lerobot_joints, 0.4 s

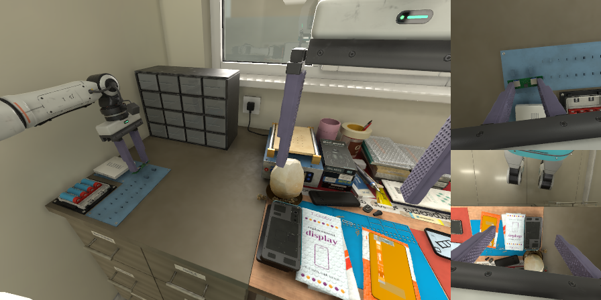R joints 138 10 -99 81 -44 98 -110, 372 -2 286, 0 0 -100, 0 100 0, 128. L joints 107 71 -106 66 -76 91 -85, 469 542 50, 3 -15 -99, -98 -20 0, 48. Torso joints 198. Base. Camera 150 41 429, 75 39 -53, 46 -89 0
{"right_j1.pos": 137.6, "right_j2.pos": 10.0, "right_j3.pos": -98.8, "right_j4.pos": 80.7, "right_j5.pos": -43.8, "right_j6.pos": 98.1, "right_j7.pos": -109.7, "right_grip.pos": 100, "left_j1.pos": 107.0, "left_j2.pos": 71.0, "left_j3.pos": -106.1, "left_j4.pos": 65.6, "left_j5.pos": -76.5, "left_j6.pos": 91.4, "left_j7.pos": -84.6, "left_grip.pos": 37, "t1.pos": 198.4, "forward.pos": 0.0, "left.pos": 0.0, "turn_left.pos": 0.0}

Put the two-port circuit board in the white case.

{"right_j1.pos": 137.6, "right_j2.pos": 10.0, "right_j3.pos": -98.9, "right_j4.pos": 80.7, "right_j5.pos": -43.8, "right_j6.pos": 98.1, "right_j7.pos": -109.7, "right_grip.pos": 100, "left_j1.pos": 112.7, "left_j2.pos": 88.3, "left_j3.pos": -104.7, "left_j4.pos": 94.5, "left_j5.pos": -95.1, "left_j6.pos": 99.9, "left_j7.pos": -75.4, "left_grip.pos": 31, "t1.pos": 198.4, "forward.pos": -0.1, "left.pos": 0.0, "turn_left.pos": 0.0}
